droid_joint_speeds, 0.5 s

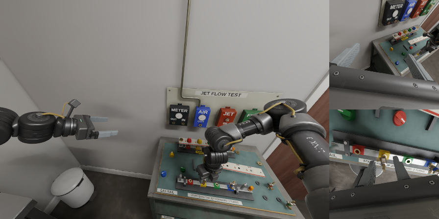R joints 93 37 -121 128 -65 -15 -13, 387 -258 97, 0 0 -100, 16 -99 0, 41. L joints 63 54 -38 125 -63 -4 -82, 535 181 387, 48 -73 -49, -83 -56 1, 110. Torso joints 798. Base. Camera 138 -12 714, 83 -11 -55, -14 -99 0

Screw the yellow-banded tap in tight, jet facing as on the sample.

[-0.04, -0.04, -0.01, 0.18, -0.04, -0.11, -0.02, 0.63, 0.00, 0.00, 0.00, -0.01, 0.00, 0.00, -0.01, 0.00, 0.000, 0.000, 0.000, 0.000]
